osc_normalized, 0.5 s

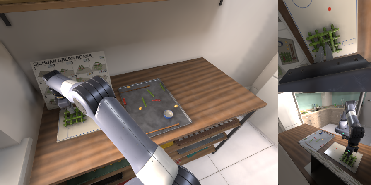R 585 352 73, 0 -1 -100, -100 -3 0, 10. Base. Camera 20 130 674, 68 -22 -70, -30 -95 0

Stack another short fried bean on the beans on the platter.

[-0.001, 0.002, -0.147, 0.011, -0.001, 0.000, 0.86, 0.000, 0.000, 0.000]
